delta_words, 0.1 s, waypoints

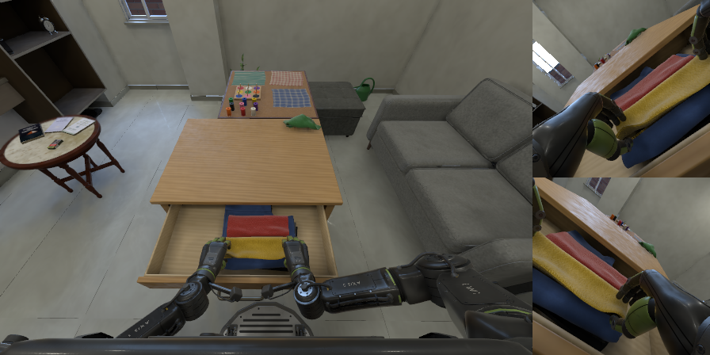R 72 708 242, -6 94 34, -6 -34 94, 30, tips 15 24 124, 21 69 125, 4 69 125, -12 70 122, -28 72 109. L -142 705 236, 6 94 33, -10 33 -94, 31, tips 15 -24 124, 21 -70 125, 4 -70 125, -12 -70 122, -28 -72 109. Base. Head 0 50. Camera 1441, 0 77 64, 100 0 0

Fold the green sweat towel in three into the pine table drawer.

R left 1 up 17 near 11 tipaway 1 open 1t500500500i500500500m500501500r500500500l500500500 L up 17 near 11 tipaway 0 open 1t500500500i500500500m500500500r500500500l500500500 B500500500 E499500
